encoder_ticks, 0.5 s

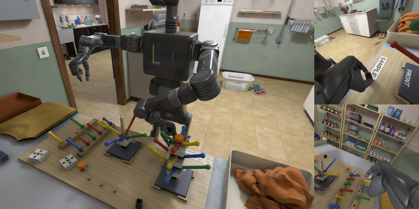R joints 100 106 -94 136 79 -42 40, 356 -330 311, 24 35 -91, 97 0 26, 14, tips 15 26 125, 15 68 125, 6 43 74, -10 40 66, -22 39 60. L joints 82 12 -120 93 94 -101 -124, 340 154 58, 25 34 -91, 81 -59 0, 5, tips 15 -32 124, 15 -61 125, 7 -43 64, -10 -40 58, -21 -38 54. Torso joints 377. Base. Camera 957 341 644, -79 -34 -50, -41 91 2
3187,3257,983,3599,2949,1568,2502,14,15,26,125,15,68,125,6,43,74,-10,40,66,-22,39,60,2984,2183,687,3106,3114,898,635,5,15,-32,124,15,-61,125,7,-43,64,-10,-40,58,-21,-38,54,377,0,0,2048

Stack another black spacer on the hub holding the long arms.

3184,3256,978,3598,2944,1574,2503,14,15,26,125,15,67,125,6,43,74,-10,40,66,-21,39,60,3027,2157,790,2957,3316,834,767,0,20,-69,106,23,-26,106,7,-43,64,-10,-41,58,-20,-38,55,380,0,0,2048
